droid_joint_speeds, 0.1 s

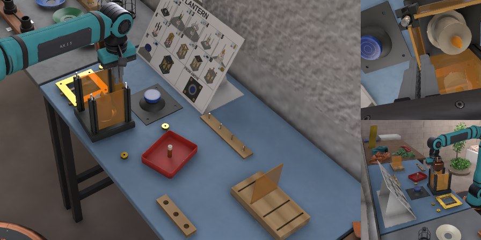R joints 16 0 98 0 83 -76, 632 -161 985, 0 0 -100, -87 49 0, 3. Base. Camera -427 -956 2105, 63 33 -70, 50 -86 4

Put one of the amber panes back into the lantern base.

[0.00, 0.00, 0.01, 0.00, 0.00, -0.04, 0.80, 0.000, 0.000, 0.00]
